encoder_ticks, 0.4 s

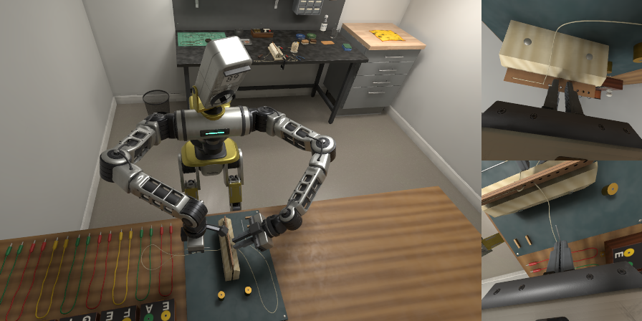R joints 108 25 -107 81 -73 84 -32, 506 -112 963, 0 0 -100, 100 -8 0, 1. L joints 102 34 -116 83 -20 44 100, 510 21 957, -1 -82 -58, 100 -2 0, 14. Torso joints 366. Base. Camera 915 -106 1808, -67 19 -72, 20 98 7
3271,2329,833,2968,1221,3000,1680,1,3203,2429,725,2991,1823,2547,3191,14,366,0,0,2048

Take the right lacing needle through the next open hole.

3265,2228,833,2894,1245,2992,1659,0,3204,2426,727,2990,1823,2545,3192,14,364,0,0,2048
